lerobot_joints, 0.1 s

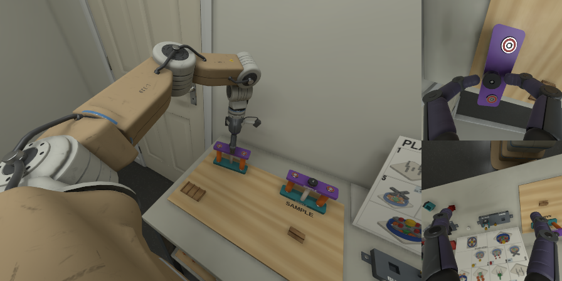R joints 145 29 -110 108 -83 46 74, 337 -231 308, 0 0 -100, 0 100 0, 126, tips 0 -74 146, 0 74 147. L joints 107 33 -118 62 -79 21 156, 483 383 110, -1 0 -100, -78 -62 0, 35, tips 0 26 130, 0 -25 131. Torso joints 468. Base. Head 48 39. Camera 82 65 549, 52 58 -63, 75 -67 0
{"right_j1.pos": 144.9, "right_j2.pos": 28.6, "right_j3.pos": -110.5, "right_j4.pos": 108.4, "right_j5.pos": -83.4, "right_j6.pos": 45.5, "right_j7.pos": 73.9, "right_grip.pos": 100, "right_thumb_x.pos": 0.0, "right_thumb_y.pos": -74.4, "right_thumb_z.pos": 146.1, "right_index_x.pos": 0.0, "right_index_y.pos": 73.6, "right_index_z.pos": 146.7, "left_j1.pos": 107.4, "left_j2.pos": 32.8, "left_j3.pos": -117.8, "left_j4.pos": 62.0, "left_j5.pos": -79.4, "left_j6.pos": 20.6, "left_j7.pos": 156.2, "left_grip.pos": 28, "left_thumb_x.pos": 0.0, "left_thumb_y.pos": 26.3, "left_thumb_z.pos": 130.1, "left_index_x.pos": 0.0, "left_index_y.pos": -25.3, "left_index_z.pos": 130.5, "t1.pos": 467.7, "forward.pos": 0.0, "left.pos": 0.0, "turn_left.pos": 0.0, "pan.pos": 48.2, "tilt.pos": 38.6}

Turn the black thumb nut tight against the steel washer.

{"right_j1.pos": 144.9, "right_j2.pos": 28.6, "right_j3.pos": -110.4, "right_j4.pos": 108.4, "right_j5.pos": -83.4, "right_j6.pos": 45.6, "right_j7.pos": 73.9, "right_grip.pos": 100, "right_thumb_x.pos": 0.0, "right_thumb_y.pos": -74.4, "right_thumb_z.pos": 146.1, "right_index_x.pos": 0.0, "right_index_y.pos": 73.6, "right_index_z.pos": 146.8, "left_j1.pos": 107.4, "left_j2.pos": 33.1, "left_j3.pos": -117.3, "left_j4.pos": 62.4, "left_j5.pos": -79.6, "left_j6.pos": 20.2, "left_j7.pos": 157.6, "left_grip.pos": 28, "left_thumb_x.pos": 0.0, "left_thumb_y.pos": 26.0, "left_thumb_z.pos": 129.4, "left_index_x.pos": 0.0, "left_index_y.pos": -26.0, "left_index_z.pos": 130.5, "t1.pos": 467.7, "forward.pos": 0.0, "left.pos": 0.1, "turn_left.pos": 0.0, "pan.pos": 48.2, "tilt.pos": 38.6}
